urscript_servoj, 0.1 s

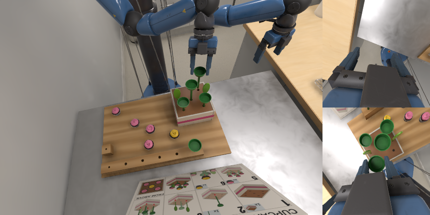R joints -57 30 86 -25 -109 67, 449 183 224, 38 -14 -91, -34 -94 0, 47. L joints 45 13 102 0 -115 -33, 376 513 146, 0 0 -100, 21 -98 0, 94. Torso joints 812. Base. Camera 860 34 697, -52 -5 -86, 15 98 -15
servoj([-0.9886, 0.5225, 1.5090, -0.4353, -1.8996, 1.1642]) # right
rq_move(127) # right
servoj([0.7862, 0.2192, 1.7861, -0.0024, -2.0036, -0.5805]) # left
rq_move(0) # left
set_torso([0.812])
set_base([0.000, 0.000, 0.0000])

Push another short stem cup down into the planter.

servoj([-0.9900, 0.5229, 1.4970, -0.4292, -1.8846, 1.1719]) # right
rq_move(134) # right
set_base([0.000, 0.000, 0.0001])
